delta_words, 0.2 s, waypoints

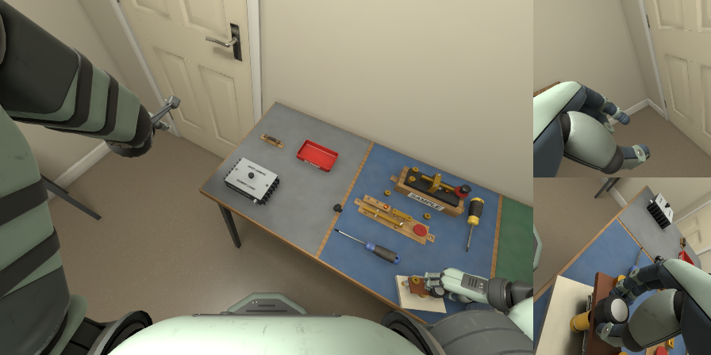R 428 657 72, -1 100 -1, -81 0 59, 26, tips 11 19 105, 20 57 105, 5 58 105, -8 36 47. L -264 417 418, 19 83 53, 81 18 -56, 18, tips 13 -18 105, 13 -61 106, 6 -37 62, -9 -34 55. Base. Head 0 58. Camera 746, 0 85 53, 100 0 0

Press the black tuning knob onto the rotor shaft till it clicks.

R up 8 near 1 tipnear 1 close 15t501505499i499497500m500497499r500499503 L left 1 cw 1 open 1t500500500i500499500m500500500r500500500 B500500500 E499499
